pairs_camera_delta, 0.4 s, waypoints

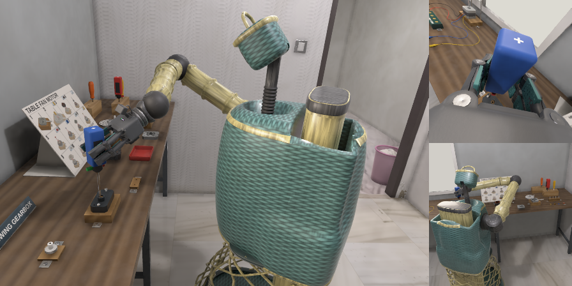R -338 25 851, -67 63 -40, -69 -32 65, 41. Base. Camera 1397, 6 -92 -38

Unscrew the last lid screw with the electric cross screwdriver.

position x=+0 y=+0 z=+2 grip=-10 | base forward=+0 left=+0 turn_left=+0.0
